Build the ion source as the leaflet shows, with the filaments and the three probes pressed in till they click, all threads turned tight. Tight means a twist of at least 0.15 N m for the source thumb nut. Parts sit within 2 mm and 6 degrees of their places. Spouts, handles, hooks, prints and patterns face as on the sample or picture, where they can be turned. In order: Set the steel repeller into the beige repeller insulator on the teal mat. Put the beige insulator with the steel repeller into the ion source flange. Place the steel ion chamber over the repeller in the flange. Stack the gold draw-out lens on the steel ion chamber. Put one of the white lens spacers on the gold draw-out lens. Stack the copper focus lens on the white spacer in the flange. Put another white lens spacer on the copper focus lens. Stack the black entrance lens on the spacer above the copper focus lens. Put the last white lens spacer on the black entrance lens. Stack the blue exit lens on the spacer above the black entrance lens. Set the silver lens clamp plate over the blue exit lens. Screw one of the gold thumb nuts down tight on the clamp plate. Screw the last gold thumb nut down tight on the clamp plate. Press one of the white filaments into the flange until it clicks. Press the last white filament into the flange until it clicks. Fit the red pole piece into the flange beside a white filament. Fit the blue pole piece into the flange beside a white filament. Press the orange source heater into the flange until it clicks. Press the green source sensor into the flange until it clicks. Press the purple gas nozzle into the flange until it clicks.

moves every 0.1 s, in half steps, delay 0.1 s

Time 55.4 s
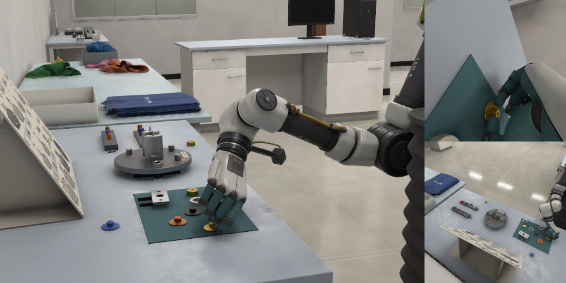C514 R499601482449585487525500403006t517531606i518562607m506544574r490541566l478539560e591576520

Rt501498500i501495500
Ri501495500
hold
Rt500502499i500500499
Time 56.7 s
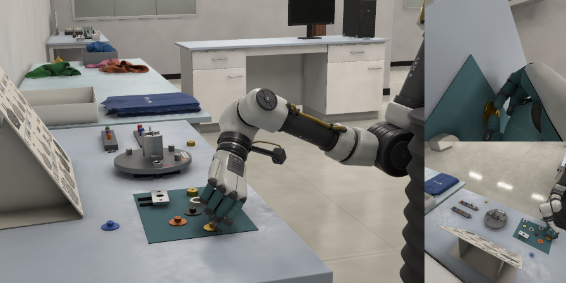C514 R499601482449585487525500403002t517534606i519557607m506544568r490540560l479539555e591576520

R501486497500502500500m500500497r500501497l500501498
R501476497500504500500t501506497i501494497m500500497
R496466509500512500500t501504498i501496498m500501498r499501498l500501499
R489458532500524500500t500503498r499502499l500501499
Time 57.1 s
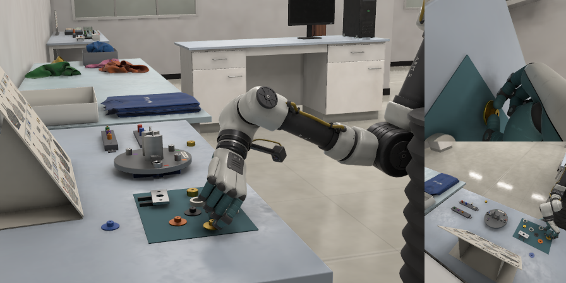C514 R499599482449585488524500403002t518534606i518557608m506544564r490541557l479540552e591576519

R479458559500536500500m500501501r500501500l500501500
R473464579500540500500m500500501r500500501
R466470588501542502500m500500501l500500501
R464470591501540502500
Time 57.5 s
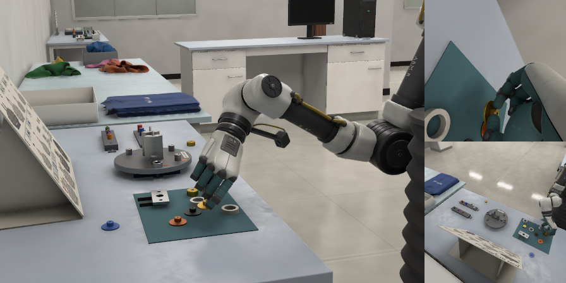C514 R496593490448585496507500400002t518534606i519557608m506545564r490542557l478541552e590576526

R464470591501542502500
R464470591500542500500
R464470591500542500500
R464470591501542502500
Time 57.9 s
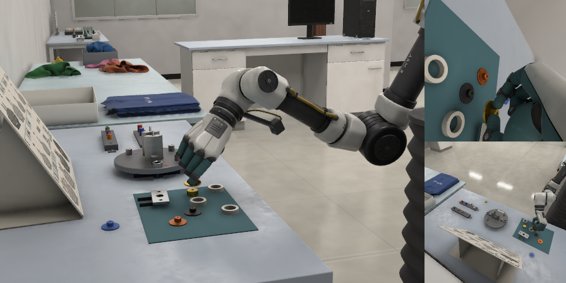C514 R488587511449585513476500403002t518534606i519557608m506545564r490542557l478541552e588574538

R464470591501542502500
R462470592501542502500
R462470592501540502500t500502499m500500501
R464472591500540500500t500503499
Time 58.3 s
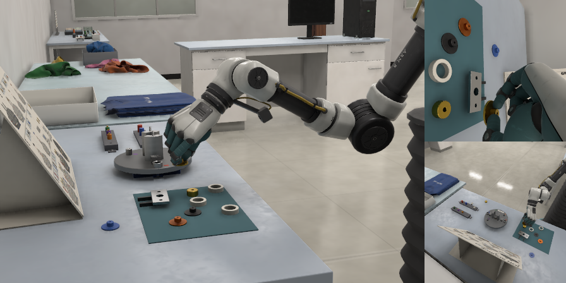C514 R481582530454585526450500413002t517534606i519557608m506545564r490542557l478541552e585569549

R462472592500542500500
R462470592503542501500
R462470592503542501500t501504498i501495498m500500499
R464468591501542502500t501505497i501495497m500500498r500501499l500500499
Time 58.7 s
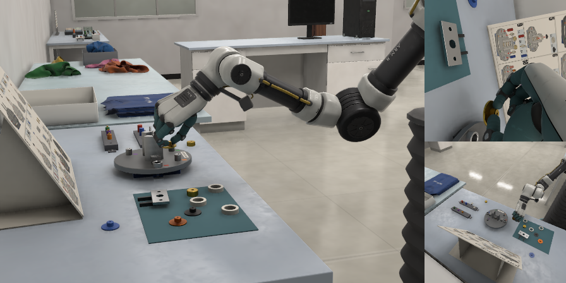C514 R474578546462585536431500428002t517534607i519557608m506545565r490542557l478541552e580564555

R464470591501542502500t501506497i501494496
R462470592500542500500i501493496l500501499
R465480586502538499500t500507497
R467492578503536501500r500500499
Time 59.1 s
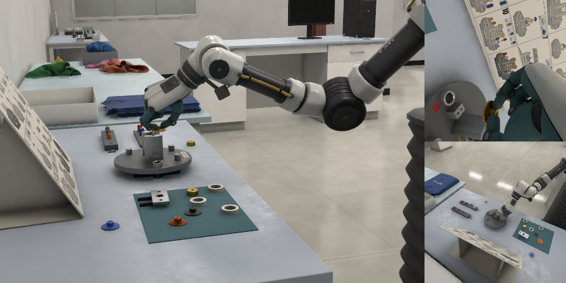C514 R467573564473585545414500450002t518534607i519557608m506545563r490543557l478541552e573558557

R479516554503528501500t501507496m500500499
R488534530
R497536511
R502522503t501505498i501495497
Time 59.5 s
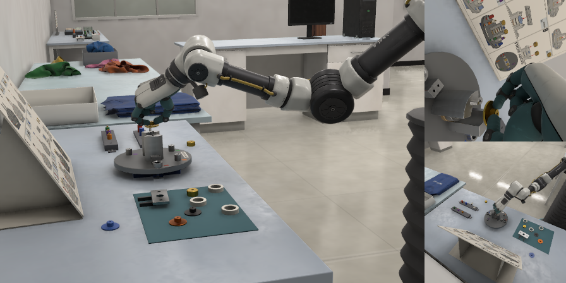C514 R461575579485585550404500470002t517534607i519557608m506545563r490543556l478542551e567554555

Rt500503498i500497498
Rm500500501r500500501l501499501
R502494496m500500502
Rr500500501
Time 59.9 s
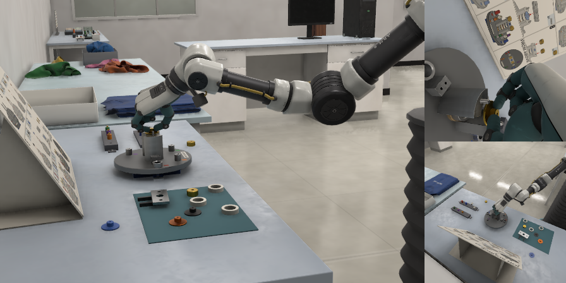C514 R461578580485585551405500470002t517534606i518557608m506545563r490543556l478542551e568555555

hold
hold
R502492496
hold
hold
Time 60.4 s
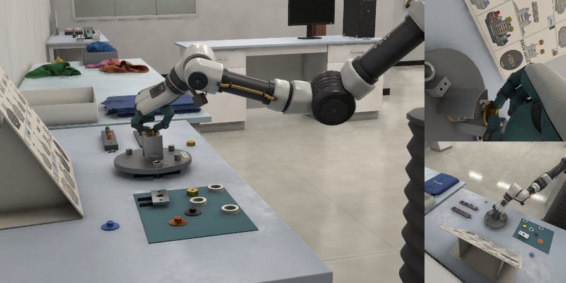C514 R461578580484585551405500470002t517534606i518557608m506545564r490543557l478541552e568555555

hold
R503500501
R503504501
R503506501
R502504499
